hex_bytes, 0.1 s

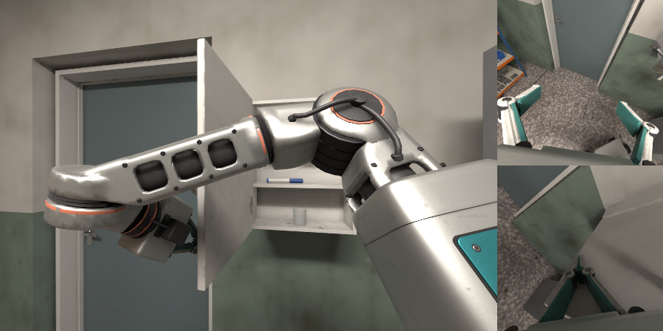R -90 182 448, 40 55 73, 36 -83 43, 0. L -464 32 54, -13 62 77, 99 7 10, 144. Camera 1480, 0 0 100, 100 0 0

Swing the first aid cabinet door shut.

75084283B82A82D862FFF800800800800800800000
